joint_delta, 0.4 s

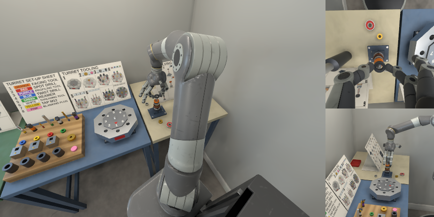R joints 53 22 30 96 -32 77 -112, 539 -250 1037, 1 3 -100, 33 94 3, 28, tips 0 -27 175, 30 95 176, 0 24 178, -30 101 174. Torso joints 715. Base. Head -37 46. Camera 4 108 1585, 55 -42 -73, -61 -80 0

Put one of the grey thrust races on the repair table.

R543453512653554373454485t500507498i500500500m500488496r500499501
